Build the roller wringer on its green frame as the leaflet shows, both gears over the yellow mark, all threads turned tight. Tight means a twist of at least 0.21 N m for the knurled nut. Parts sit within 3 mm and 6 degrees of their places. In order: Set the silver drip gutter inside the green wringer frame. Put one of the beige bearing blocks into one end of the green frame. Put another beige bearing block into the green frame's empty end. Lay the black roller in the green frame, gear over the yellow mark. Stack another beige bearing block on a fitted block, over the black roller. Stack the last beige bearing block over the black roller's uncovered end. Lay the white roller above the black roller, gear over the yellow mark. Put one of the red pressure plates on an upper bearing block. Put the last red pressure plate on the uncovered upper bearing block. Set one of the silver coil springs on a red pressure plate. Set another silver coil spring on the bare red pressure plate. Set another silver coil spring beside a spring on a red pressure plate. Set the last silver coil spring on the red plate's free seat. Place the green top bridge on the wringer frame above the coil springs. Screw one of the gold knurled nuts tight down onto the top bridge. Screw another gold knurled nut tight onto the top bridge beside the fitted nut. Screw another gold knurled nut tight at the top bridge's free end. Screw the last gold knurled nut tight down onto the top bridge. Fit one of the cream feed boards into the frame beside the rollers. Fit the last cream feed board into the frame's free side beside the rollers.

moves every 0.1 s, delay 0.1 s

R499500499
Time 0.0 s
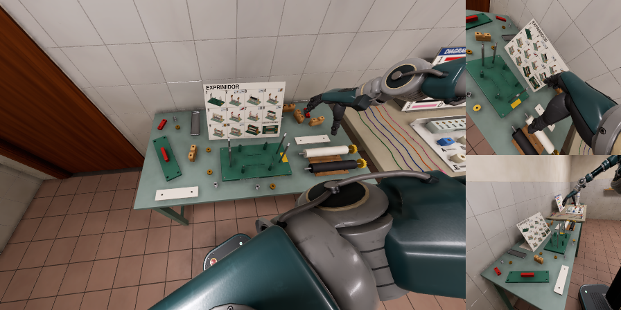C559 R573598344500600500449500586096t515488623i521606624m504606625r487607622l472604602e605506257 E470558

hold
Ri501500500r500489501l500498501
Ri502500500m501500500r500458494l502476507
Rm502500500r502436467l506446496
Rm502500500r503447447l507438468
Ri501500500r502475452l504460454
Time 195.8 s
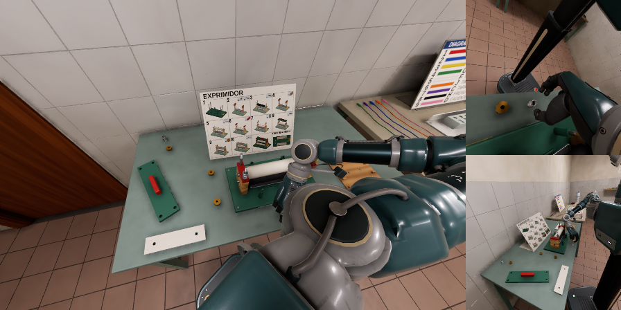C552 R546637296500600501463501407039t515519624i524574625m506574625r490540566l478539560e610548283 E457552

R500521500i500496500e498506511
R499518500t500504500i500496500m500495500e498505510
R499513500i500496500m500495500
R499508499t500503500i500496500m500495500
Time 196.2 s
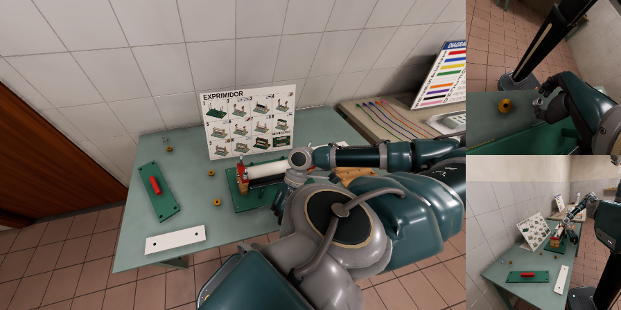C552 R546645296500600501463501407030t515523624i524569625m506568625r490540566l478539560e609551287 E457552

R499504499i500496500m501495500
Rt500503500i500496500m501495500
Rt500503500i500496500m500495500
Ri500496500m500495500
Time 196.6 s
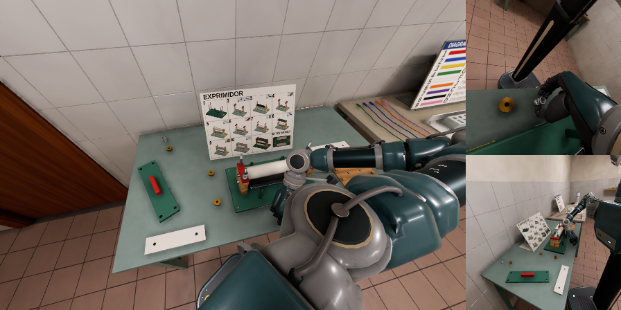C552 R546647296500600501463501407022t515526624i524564625m507562625r490540566l478539560e609552288 E457552

Rt500503500i500495500m500495500
Rt500503500i500495500m500495500
R499499500t500504500i500495500m500495500
R499497500t500499500i500495500m500500499
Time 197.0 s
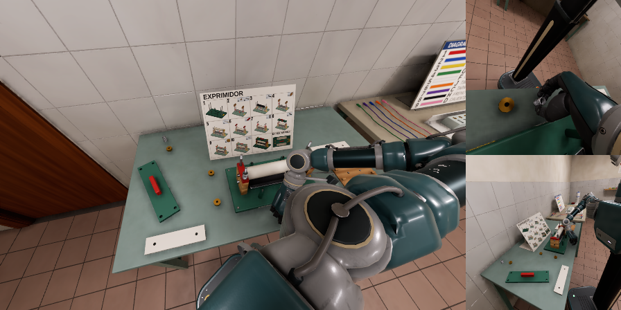C552 R546647296500600501463501407014t515529624i524559625m507557626r490540566l478539560e609551288 E457552

R499492499t500501500i500498500m500499499
R500487499t500506499i499498499m500497499r500500499
R499487499t501512497i499497498m499494498r500500497l501500497
R499491499t501510497
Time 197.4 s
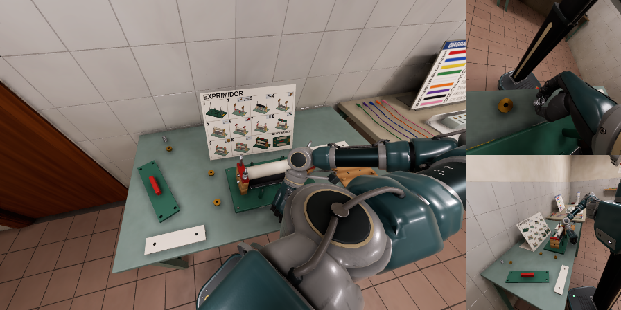C552 R546642296500600501463501407011t515530624i523557625m506555625r490540565l479539559e610550285 E457552

R499496500t501510498i499496499r500500497
Rt501508498i499495498m500495498r500500497l501500498
Rl501500498
Rr500500497l500500498
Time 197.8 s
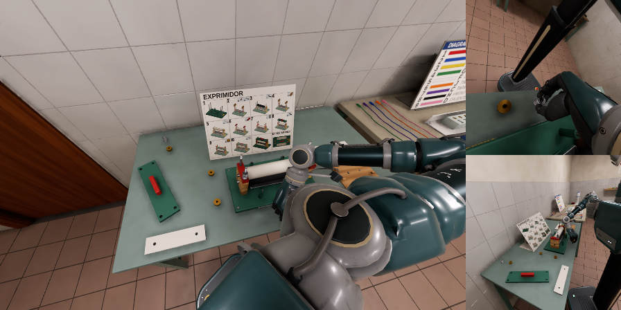C552 R546641296500600501463501407010t515531624i524557625m506555625r490540562l479539556e610550285 E457552

R500498500i499495499r500500497l500500498
R504490507500502500500
R509479515500505500500t500509498r500501497l500501498
R515468523500508500500e505497477
